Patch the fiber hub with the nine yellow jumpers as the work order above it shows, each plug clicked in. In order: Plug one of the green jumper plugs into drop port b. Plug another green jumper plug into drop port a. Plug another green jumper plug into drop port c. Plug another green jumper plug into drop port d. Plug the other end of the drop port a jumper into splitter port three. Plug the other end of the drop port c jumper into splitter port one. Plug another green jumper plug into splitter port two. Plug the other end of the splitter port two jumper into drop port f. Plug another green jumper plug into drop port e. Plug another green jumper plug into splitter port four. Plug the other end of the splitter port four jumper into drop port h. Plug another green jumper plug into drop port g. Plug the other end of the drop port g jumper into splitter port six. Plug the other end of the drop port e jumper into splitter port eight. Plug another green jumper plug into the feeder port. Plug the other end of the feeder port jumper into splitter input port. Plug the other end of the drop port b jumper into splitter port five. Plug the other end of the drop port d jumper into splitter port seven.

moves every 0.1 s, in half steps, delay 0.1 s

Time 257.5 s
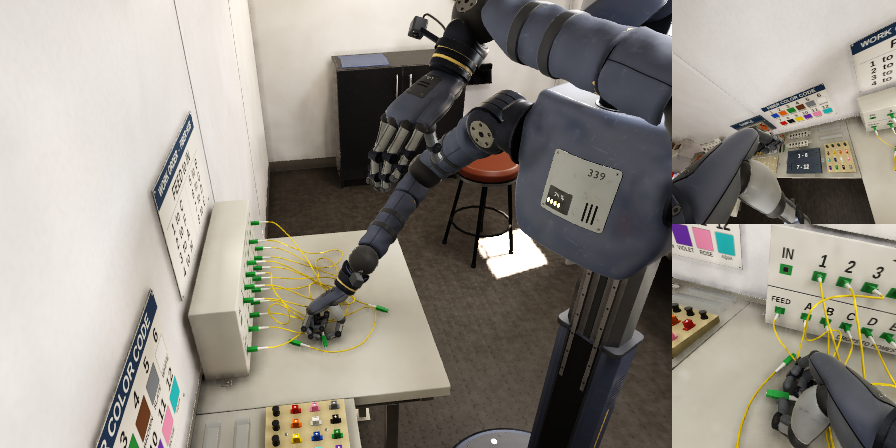C532 R483722471500590456400500502005t518533607i518561608m506544574r490540564l479539559e555648550 L523579414500600500584500554096t515512623i521394624m504394625r487393622l472396602e589542361

R499502498
hold
hold
Rt500504500i500496500
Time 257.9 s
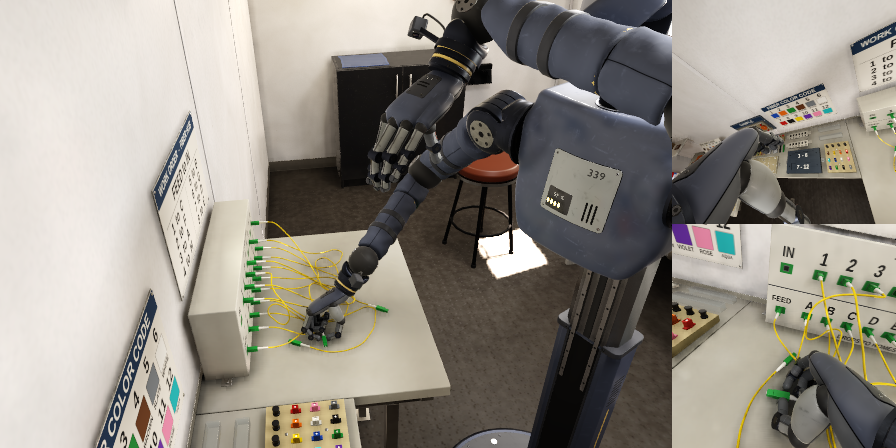C532 R483722471500590456400500501004t518533607i518561608m506544574r490540566l478539560e555648549 L523579414500600500584500554096t515512623i521394624m504394625r487393622l472396602e589542361

Ri500495500
Rt500504500
Rt500498500i500499500
Rt500502498i500497498m500500499r500500499l500500499
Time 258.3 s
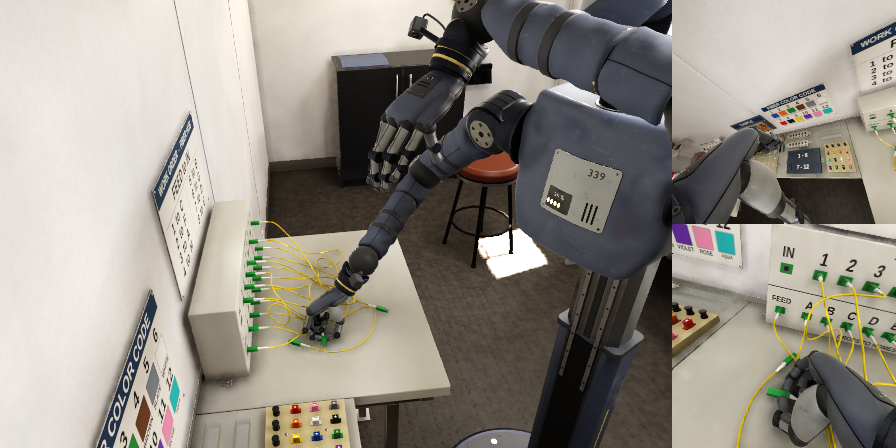C532 R483722471500590456400500501000t518536607i518558608m506544574r490540566l478539560e555648549 L523579414500600500584500554096t515512623i521394624m504394625r487393622l472396602e589542361

Rt500505496i501494496m500500497r500500497l501500497
Rt501508496i502492496
Rm500500497r500500497
Rm500500497r500500497l501501497
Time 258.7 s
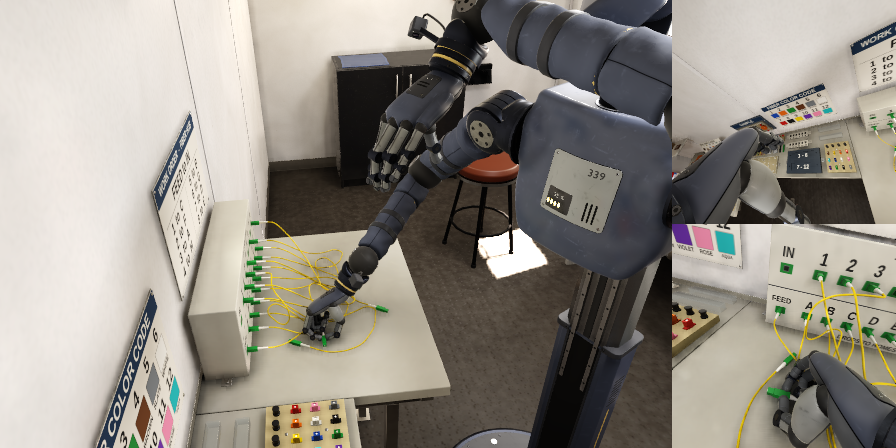C532 R483722471500590456400500501000t518536606i519557607m507544571r490540563l479539557e555648549 L523579414500600500584500554096t515512623i521394624m504394625r487393622l472396602e589542361

Rm500500497
Rt501508496m500500497r500500497
Rm500500497r500500497l500500498
hold
Ri500492496m500500497r500501497l500500498
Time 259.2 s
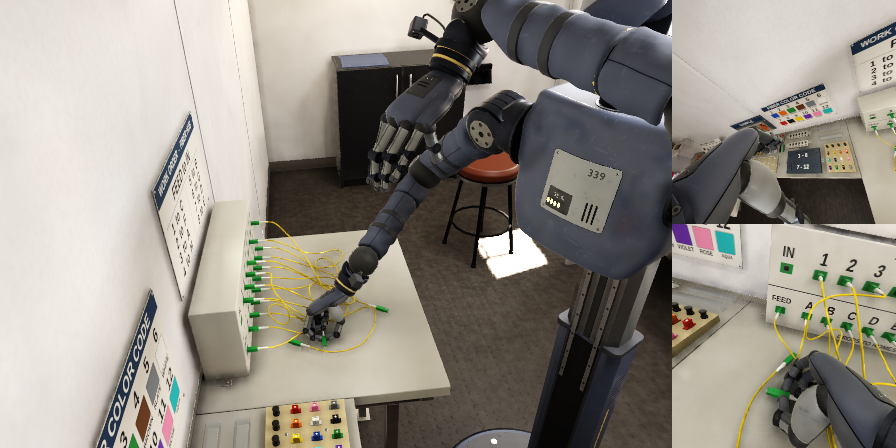C532 R483722471500590456400500501000t518536606i520556608m507544567r490540560l479540554e555648549 L523579414500600500584500554096t515512623i521394624m504394625r487393622l472396602e589542361

hold
hold
Rm500501498r499501499l500501499
R502492499500504500500t501513493i502488493m500501499r499502500
